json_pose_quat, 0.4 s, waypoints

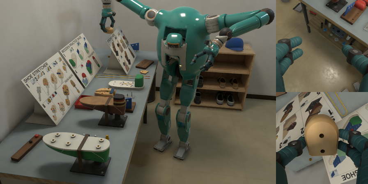R 304 -445 338, -1 -1 -100, 99 -14 -1, 48, tips 0 -33 145, 12 33 146, -12 32 146. L 472 307 275, 67 -37 -65, -49 -87 -1, 69, tips 0 44 145, 12 -42 147, -12 -42 147. Base. Camera 1766 738 834, -74 -47 -48, -53 85 0
{"right": {"position": [0.304, -0.445, 0.338], "rotation": [0.000, -0.754, -0.657, 0.005], "gripper": 0.048, "thumb": [0.000, -0.033, 0.145], "index": [0.012, 0.033, 0.146], "middle": [-0.012, 0.032, 0.146]}, "left": {"position": [0.472, 0.307, 0.275], "rotation": [0.104, 0.877, -0.230, 0.408], "gripper": 0.069, "thumb": [0.000, 0.044, 0.145], "index": [0.012, -0.042, 0.147], "middle": [-0.012, -0.042, 0.147]}, "base": [0.000, 0.000, 0.000]}

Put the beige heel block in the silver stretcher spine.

{"right": {"position": [0.396, -0.332, 0.338], "rotation": [0.003, -0.708, -0.706, 0.000], "gripper": 0.034, "thumb": [0.000, -0.004, 0.135], "index": [0.012, 0.007, 0.140], "middle": [-0.012, 0.007, 0.139]}, "left": {"position": [0.472, 0.306, 0.275]}}
